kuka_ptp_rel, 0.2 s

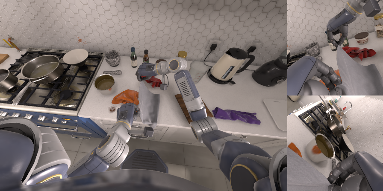R joints 6 39 -32 83 57 -73 -56, 528 61 607, 27 25 -93, 6 96 28, 0, tips 16 45 122, 24 54 125, 6 52 124, -10 43 56, -22 42 51. L joints -39 -24 -22 140 -52 -79 68, 309 62 606, 34 -24 -91, -92 -26 -28, 0, tips 16 -46 122, 24 -54 125, 6 -51 123, -10 -43 56, -22 -42 50. Torso joints 724. Base. Head 6 57. Camera 102 8 1095, 54 5 -84, 10 -100 0

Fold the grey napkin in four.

R: PTP_REL {A1 2.20, A2 0.89, A3 1.61, A4 2.84, A5 1.56, A6 -2.97, A7 1.13}
L: PTP_REL {A1 -0.80, A2 6.74, A3 -4.09, A4 0.57, A5 -1.78, A6 -5.76, A7 -1.75}
